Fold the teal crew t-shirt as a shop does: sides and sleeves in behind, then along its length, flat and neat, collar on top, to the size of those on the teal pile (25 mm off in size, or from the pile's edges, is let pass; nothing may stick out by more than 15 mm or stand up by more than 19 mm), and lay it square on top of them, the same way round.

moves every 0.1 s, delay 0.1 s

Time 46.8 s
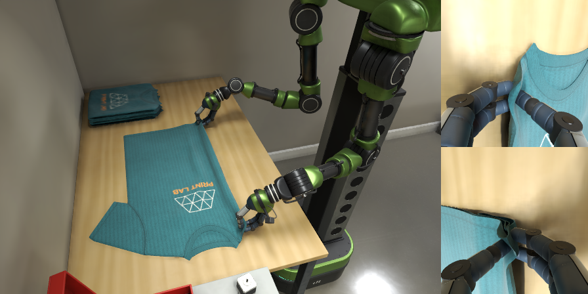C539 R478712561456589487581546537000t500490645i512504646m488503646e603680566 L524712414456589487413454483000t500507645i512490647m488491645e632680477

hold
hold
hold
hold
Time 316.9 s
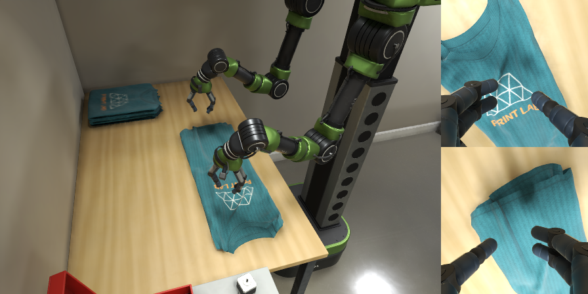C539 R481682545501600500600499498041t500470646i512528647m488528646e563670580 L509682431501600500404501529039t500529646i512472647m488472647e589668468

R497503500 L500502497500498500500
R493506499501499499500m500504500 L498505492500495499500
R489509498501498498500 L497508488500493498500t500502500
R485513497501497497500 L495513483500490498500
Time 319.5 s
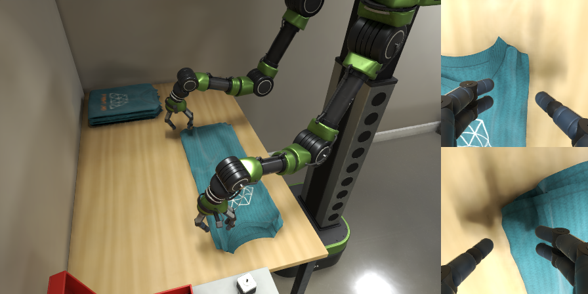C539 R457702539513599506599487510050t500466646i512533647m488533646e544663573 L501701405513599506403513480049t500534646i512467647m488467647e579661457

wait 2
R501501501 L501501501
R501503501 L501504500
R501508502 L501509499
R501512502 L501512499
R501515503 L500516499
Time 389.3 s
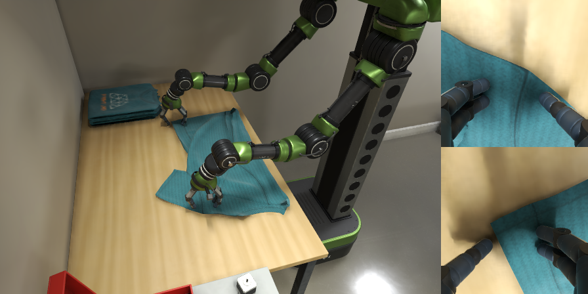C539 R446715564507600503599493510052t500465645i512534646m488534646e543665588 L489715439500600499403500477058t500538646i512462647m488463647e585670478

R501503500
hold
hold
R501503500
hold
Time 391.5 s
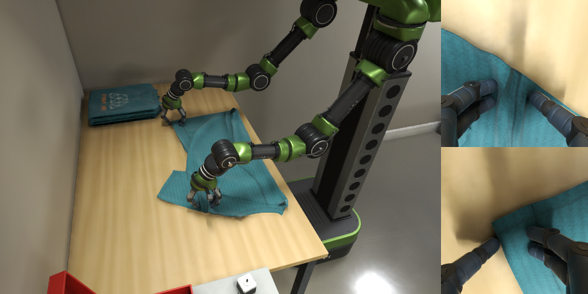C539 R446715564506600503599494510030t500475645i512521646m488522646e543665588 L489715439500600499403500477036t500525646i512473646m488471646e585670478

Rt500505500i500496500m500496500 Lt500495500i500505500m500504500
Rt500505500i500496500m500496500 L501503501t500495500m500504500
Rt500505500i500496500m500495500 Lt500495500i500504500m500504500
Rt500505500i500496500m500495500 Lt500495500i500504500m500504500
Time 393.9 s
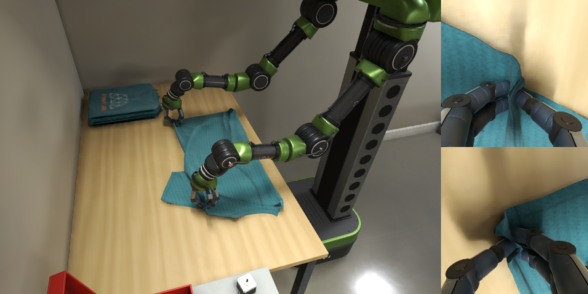C539 R446715564506600503599493510000t500493645i512505647m488505646e543665588 L489715439499600499403499477000t500505645i512489646m488489646e585670478

hold
hold
L501504500
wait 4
L501503501
hold
hold
hold
L501504500
hold
hold
hold
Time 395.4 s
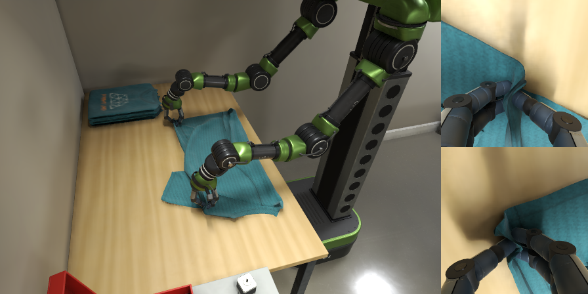C539 R446715564506600503599494510000t500493645i512505647m488505646e543665588 L489715439500600499403499477000t500504644i512489646m488490646e585670478

L501503501
hold
hold
hold
L501504500
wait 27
R501502501 L502503501
R501501501 L502502500
R501498501500501500500 L502500500
R501494501500501501500 L502497500501501500500
R502489502 L503492499
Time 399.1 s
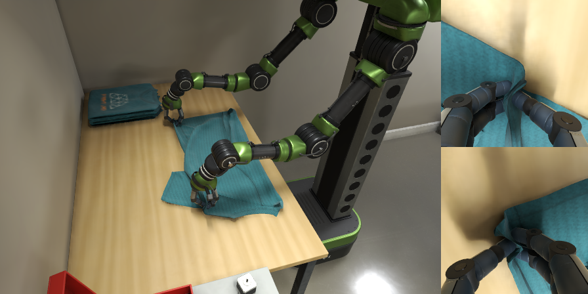C539 R446715564506600503599493509000t500494645i512504647m488505646e543665588 L489715439500600499403499477000t500504644i512489646m488490646e585670478

R503483503499501502500 L504486498
R504477503499501502500 L504481498500501500500
R506474504498502503500 L505478498500502501500
R507473503498502504500 L506476498500502502500t500471480
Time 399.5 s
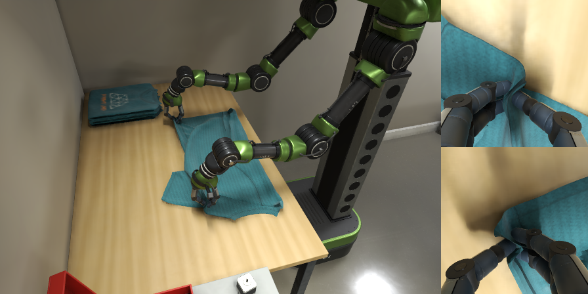C539 R447710565504600502600495508000t500494645i512504647m488505646e545666589 L490711438500600500403500478000t500504644i512489646m488490646e585670477

R508473504498502505500 L507477498499501503500
R508472503498501506500 L508477498498501504500
R509472504498501505500 L509476499498501505500
R510473504497502505500 L510476499498502505500
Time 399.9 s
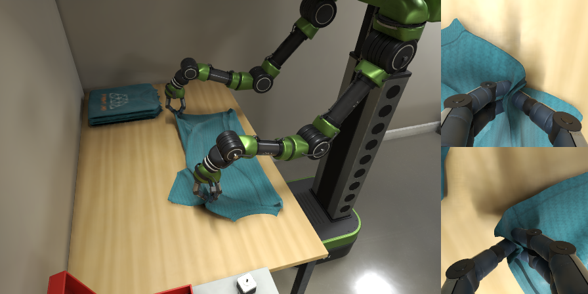C539 R449699566498600499600502506000t500494645i512504647m488504646e549670590 L492702437496600498402495479000t500504644i512489646m488490646e588672477

R510473505497502505500 L511477500498501505500
R511473505497502506500 L511477500497501505500
R512473506498501506500 L512477500497501505500
R513473506498501506500 L513478500498502505500
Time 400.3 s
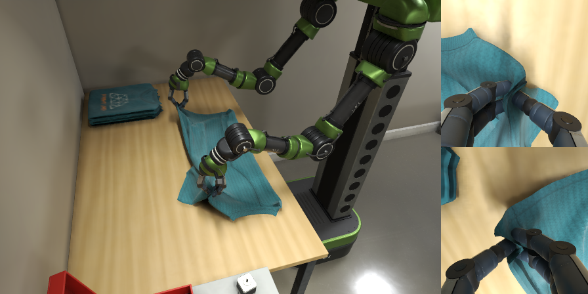C539 R452690567491599496599510504000t500494645i512504647m488504646e552672591 L495694437489599496402488481000t500504644i512489646m488490646e591674478

R514474506498501505500 L514478500498501505500
R515474506497502505500 L514478501498501505500
R515476506497502505500 L514480501498501504500
R514478507498502504500 L513481501498501504500
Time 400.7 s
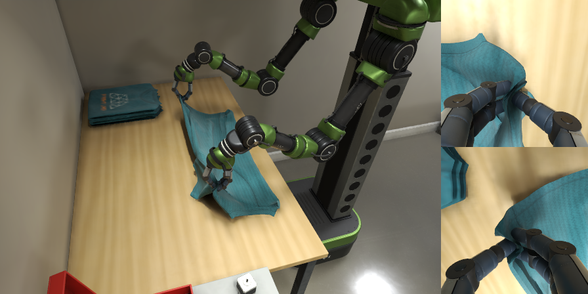C539 R456682569484599493599516502000t500494645i512504647m488504646e554674592 L499687437484598493403483483000t500504644i512489646m488490646e594675479

R512481506498501504500 L512484501498501504500
R510485505499501503500 L511487501
R508490503499500502500 L508491501499501502500
R505493502 L505494501
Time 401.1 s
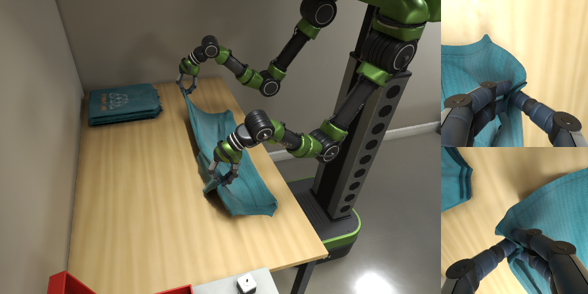C539 R461675571479597491598521500000t500494645i512504647m488504646e557675593 L503681437479597491404478484000t500504644i512489646m488490646e597677479

R503496501 L503497501
hold
hold
R501499501 L501499500
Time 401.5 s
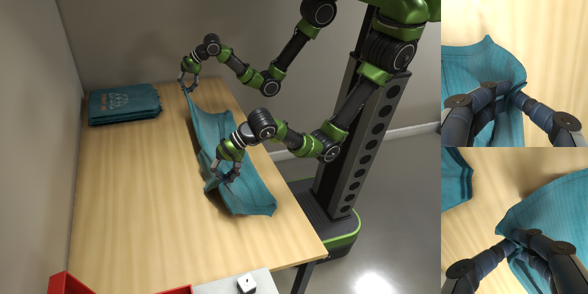C539 R462673571479597491598522500000t500494645i512504647m488504646e557676594 L504680437478597491404477485000t500504644i512489646m488490646e597677479

hold
hold
hold
hold
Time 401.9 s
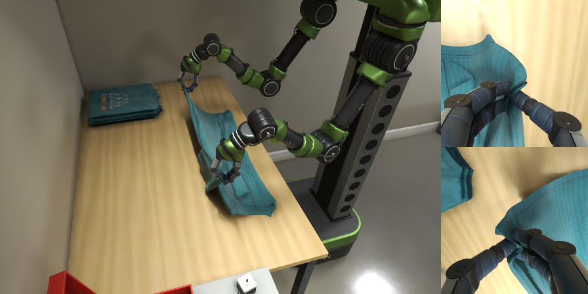C539 R462673571479597491598521500000t500494645i512504647m488504646e557676594 L504680437478597491404477485000t500504644i512489646m488490646e597677479

hold
hold
R501499500500501501500
hold
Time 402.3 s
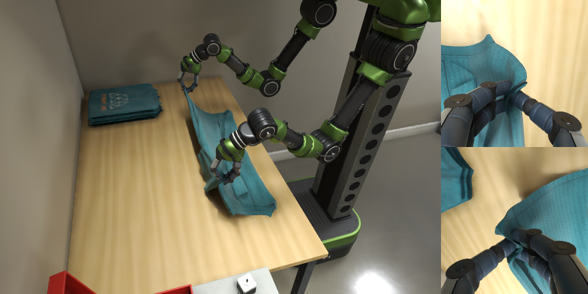C539 R462673571479597491598521500000t500494645i512504647m488504646e557676594 L504680437478597491404477485000t500504644i512489646m488490646e597677479

hold
R501499501
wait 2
R503499501 L503499501
R505498502 L505498501500500501500
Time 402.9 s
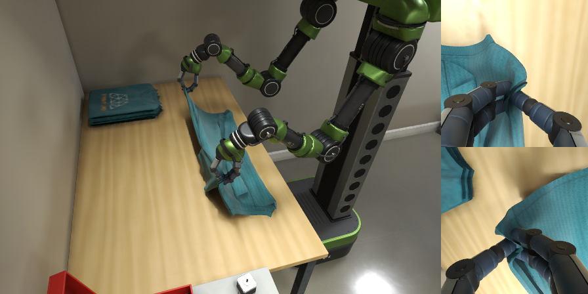C539 R462673571478597491597522499000t500494644i512504647m488504646e558676593 L504680437478597491404477485000t500504644i512489646m488490646e597677479

R509497504 L509497502
R512496506499500501500 L513496503499500501500
R517495508 L518495504499500502500
R521494509499499502500 L522494504499500502500
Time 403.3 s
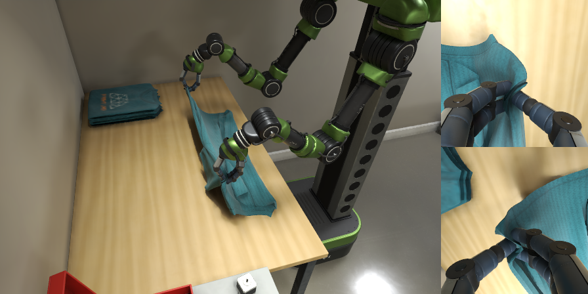C539 R465672573477597491597523499000t500494644i512504647m488504646e559677594 L507679438477597491404476485000t500504644i512489646m488490646e599678480

R524492510499499502500 L526493505499500502500
R526492510499500502500 L527493505499500502500
R526492511499500502500 L527493505499500502500
R525492511 L526493505499500502500
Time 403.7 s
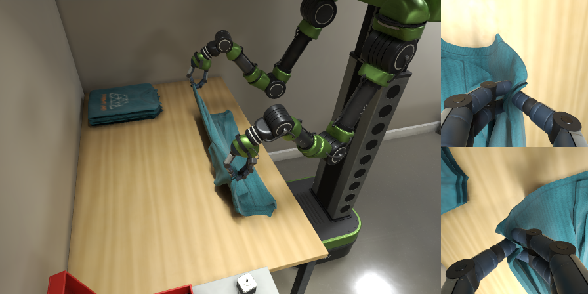C539 R474670576474596489597526499000t500494644i512504647m488504646e566680597 L517677440474596489405473485000t500504644i512489646m488490646e607682483

R524492511499500502500 L526493505
R523493510 L525493505499500501500
R521494509499500501500 L522494504499500501500
R517495508499500501500 L518495504499500501500
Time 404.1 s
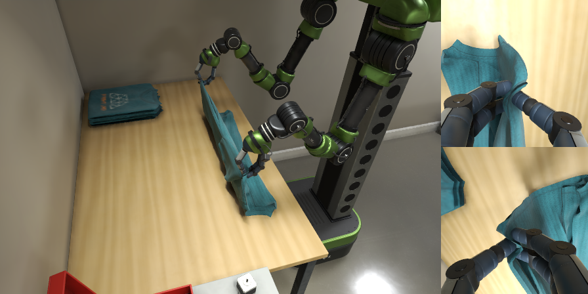C539 R482667580472595488596528499000t500494644i512504647m488504646e571682599 L525675442472595488406471486000t500504644i512489646m488490646e613684485

R513496506 L513496503
R508497504 L509498502500500501500
hold
hold
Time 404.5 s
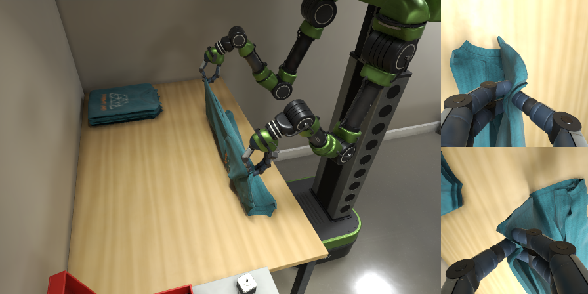C539 R485666581472595487596528499000t500494644i512504647m488504646e573683599 L529674442471595488406469486000t500504644i512489646m488490646e615685486

hold
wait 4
R501498501 L501497500
R501494501e500494500 L501493500e499494500
R501487501e500488500 L501487500e499488500
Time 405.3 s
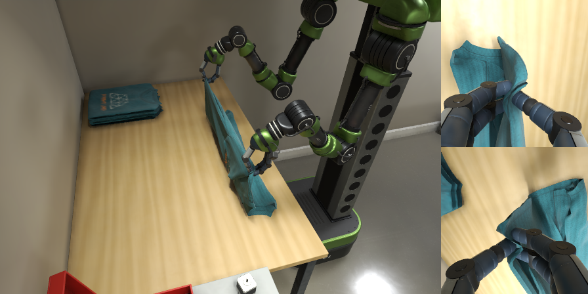C539 R485666581472595487596528499000t500494644i512504647m488504646e573683599 L529674442471595488406469486000t500504644i512489646m488490646e615685486

R501480501e501481500 L501481500e500481500
R502475501e499477500 L502476500e499477500
R501470501e496474499 L502470500e497474498
R501468501e495473499 L501468500e496473497
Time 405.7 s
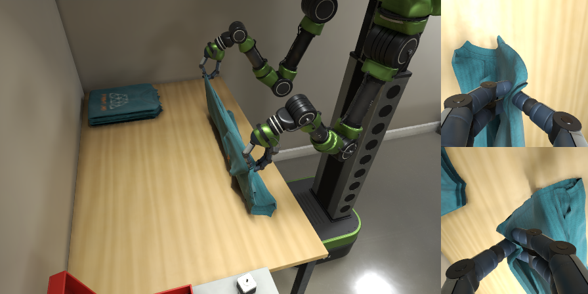C539 R485659581472595487596528499000t500494644i512504647m488504646e573675599 L529667442471595488406469486000t500504644i512489646m488490646e615677486

R501470500e497473499 L501470500e497473498
R501473500e499474500 L501473500e499474500
R501474501e500475500 L501474500e499474500
R501474501e500475500 L501473500e499474500
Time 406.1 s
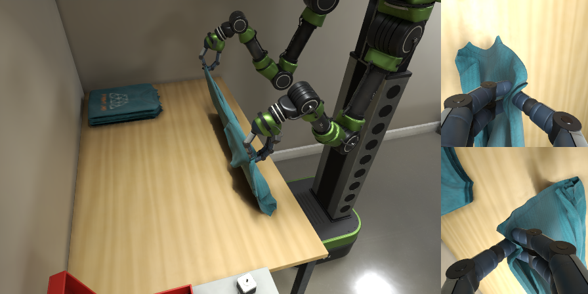C539 R485649581472595487596528499000t500494644i512504647m488504646e572666599 L529656442471595488406470486000t500504644i512489646m488490646e614668485

R501473501e499474500 L501473500e499474500
R501474501e500474500 L501474500e500474500
R501474501e500474500 L501474500e500474500
R501474501e500474500 L502474500e500474500
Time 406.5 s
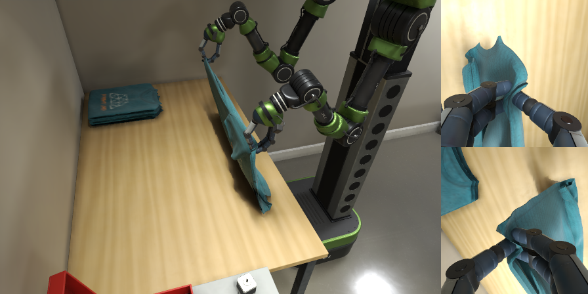C539 R485640581472595487596528499000t500494644i512504647m488504646e572657599 L529647442471595488406469486000t500504644i512489646m488490646e614658485

R501473501e499474500 L502473501e499474500
R501473501e499474500 L502473501e499474500
R501474501e500474500 L501474500e499474500
R501474501e500474500 L501474500e499474500
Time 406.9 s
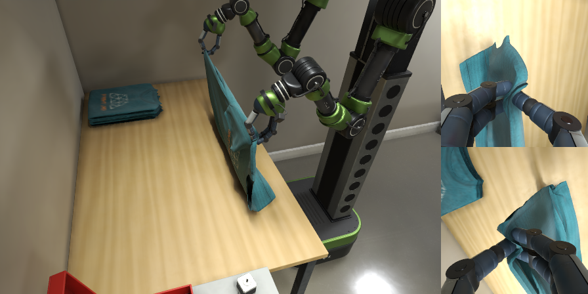C539 R485632581472595487596528499000t500494644i512504647m488504646e572650599 L529639442471595488406470486000t500504644i512489646m488490646e614651485

R501474500e500474500 L501474500e499474500
R501473500e500474500 L501474500e499474500
R501473501e500474500 L501474500e499474500
R501475501e501475500 L501475500e500474500
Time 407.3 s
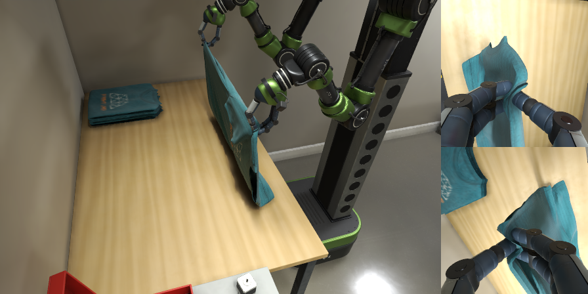C539 R485621581472595487596528499000t500494644i512504647m488504646e572638599 L529629442471595488406470486000t500504644i512489646m488490646e614640485

R501478501e504476501 L502478500e502475502
R501484501e505480501 L502483501e503479502
R501490501e503488501 L502490501e502487502
hold
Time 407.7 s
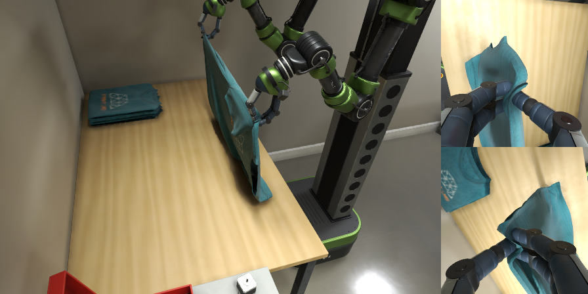C539 R485615581472595487596528499000t500494644i512504647m488504646e573632599 L529622442471595488406469486000t500504644i512489646m488490646e615634486

L501498500
hold
hold
hold
